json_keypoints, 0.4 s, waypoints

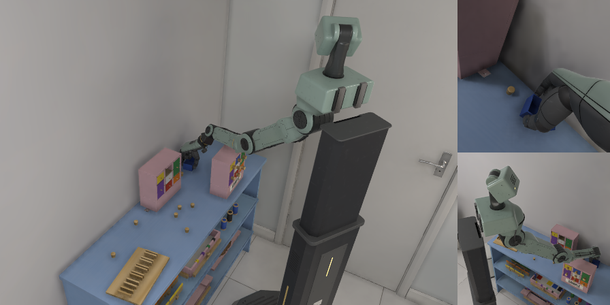R 768 144 30, 0 0 -100, 74 68 0, 27, tips 20 24 149, 20 88 150, 8 52 81, -13 49 72. Base. Camera -850 931 1375, 69 -44 -57, -49 -87 8
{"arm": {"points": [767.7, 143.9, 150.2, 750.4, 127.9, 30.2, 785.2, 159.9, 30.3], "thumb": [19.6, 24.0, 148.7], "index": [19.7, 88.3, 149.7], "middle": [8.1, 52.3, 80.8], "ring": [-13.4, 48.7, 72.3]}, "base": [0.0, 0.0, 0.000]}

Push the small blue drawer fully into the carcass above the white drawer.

{"arm": {"points": [767.9, 144.0, 158.7, 756.0, 132.9, 38.7, 780.1, 155.1, 38.7], "thumb": [21.6, 43.0, 144.6], "index": [22.7, 69.3, 145.7], "middle": [8.1, 53.3, 76.4], "ring": [-13.4, 50.3, 68.1]}}
